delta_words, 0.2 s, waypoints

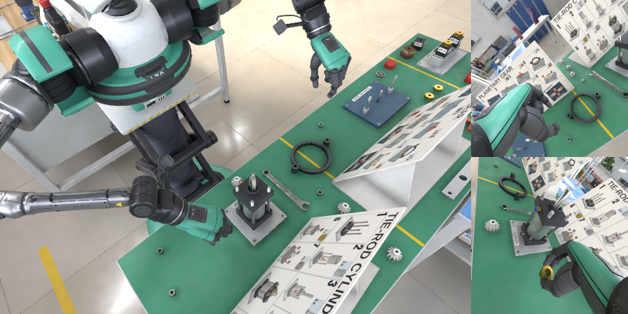R -108 667 282, -1 100 1, 100 1 -5, 22, tips 15 26 124, 24 62 126, 6 64 125, -10 41 58, -22 41 53. L 194 522 606, 0 100 -1, -58 1 81, 22, tips 15 -21 124, 15 -72 125, 7 -44 74, -10 -40 66, -21 -39 60. Base. Camera 733, -6 80 60, 100 8 0

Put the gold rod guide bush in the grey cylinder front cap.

R right 13 up 50 away 8 cw 6 close 15t501516496i498490497m500494498r500501498l500501498 L right 0 open 1t500501500i500500500r500500500l500500500 B500500500
